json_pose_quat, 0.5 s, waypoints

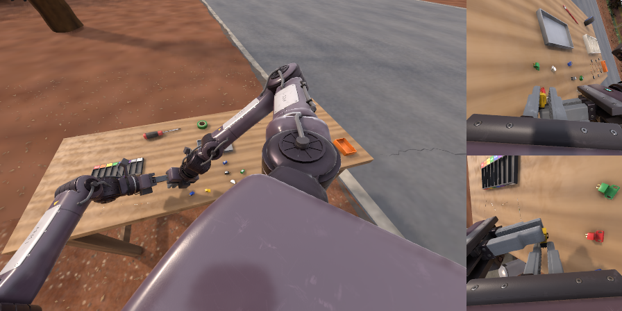R 462 -198 854, 56 36 -75, -43 -64 -63, 10. L 491 -214 868, -30 -79 -54, -71 -20 68, 14. Camera 93 -67 1446, 30 -53 -79, -87 -50 0
{"right": {"position": [0.462, -0.198, 0.854], "rotation": [0.282, -0.880, 0.313, -0.217], "gripper": 0.010}, "left": {"position": [0.491, -0.214, 0.868], "rotation": [0.474, 0.772, -0.418, 0.063], "gripper": 0.014}}

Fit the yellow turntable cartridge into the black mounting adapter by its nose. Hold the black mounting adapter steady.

{"right": {"position": [0.465, -0.201, 0.856], "rotation": [0.280, -0.879, 0.316, -0.223], "gripper": 0.000}, "left": {"position": [0.495, -0.220, 0.871], "rotation": [0.472, 0.773, -0.420, 0.058], "gripper": 0.000}}
